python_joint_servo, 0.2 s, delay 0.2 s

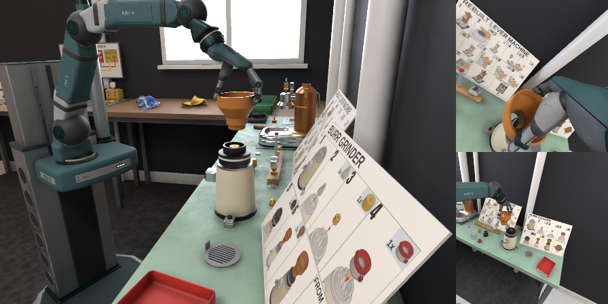R joints -16 17 76 51 0, 633 185 1095, 0 0 -100, 96 28 0, 96, tips 15 -15 122, 21 103 125, 4 98 125. Torso joints 484. Base. Camera 1123 -459 1225, -60 73 -33, 78 63 -2
arm.servo_j([-0.287, 0.290, 1.326, 0.882, 0.006])
arm.gripper.move(0.096)
arm.move_thumb(0.015, -0.015, 0.122)
arm.move_index(0.021, 0.103, 0.125)
arm.move_middle(0.004, 0.098, 0.125)
torso.move(0.484)
base.move(0.000, 0.000, 0.000)

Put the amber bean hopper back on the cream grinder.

arm.servo_j([-0.184, 0.332, 1.312, 0.849, -0.004])
arm.gripper.move(0.085)
arm.move_thumb(0.015, 0.004, 0.127)
arm.move_index(0.021, 0.093, 0.128)
arm.move_middle(0.004, 0.090, 0.126)
